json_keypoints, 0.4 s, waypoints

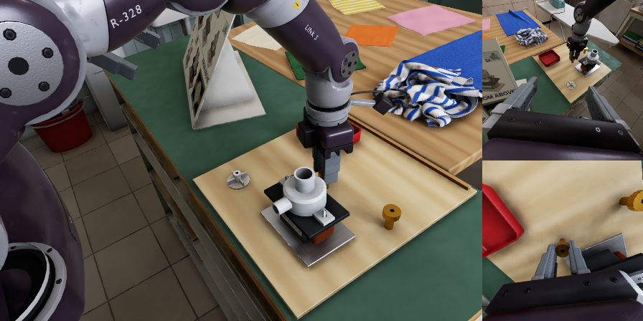R 547 -189 933, -1 0 -100, -44 -90 0, 26. L 389 103 1147, 54 -63 -56, -80 -60 -8, 94. Base. Camera 166 -499 1393, 42 64 -65, 76 -63 -14
{"right": {"points": [547.8, -189.9, 1052.6, 556.9, -168.7, 932.6, 536.9, -210.0, 932.6]}, "left": {"points": [324.7, 179.0, 1214.0, 343.6, 68.7, 1142.4, 434.4, 137.0, 1152.0]}, "base": [0.0, 0.0, 0.000]}

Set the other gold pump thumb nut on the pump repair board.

{"right": {"points": [547.4, -189.7, 1051.6, 560.8, -159.5, 931.6, 532.1, -218.9, 931.6]}, "left": {"points": [324.6, 178.8, 1214.0, 343.6, 68.6, 1142.3, 434.4, 136.9, 1152.0]}, "base": [0.1, 0.0, 0.000]}
